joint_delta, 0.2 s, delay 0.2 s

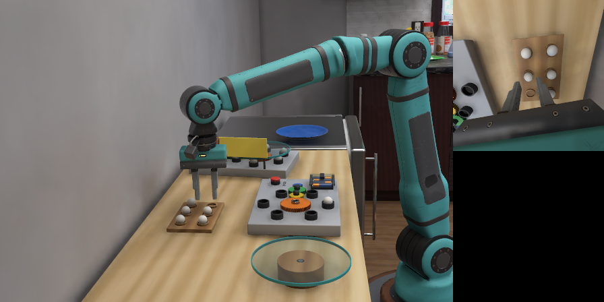R joints -35 6 96 0 77 110, 597 380 926, 0 0 -100, 96 27 0, 31. Camera 142 1534 1392, 31 -91 -28, -95 -31 -6

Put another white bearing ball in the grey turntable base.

R500505525500470500500
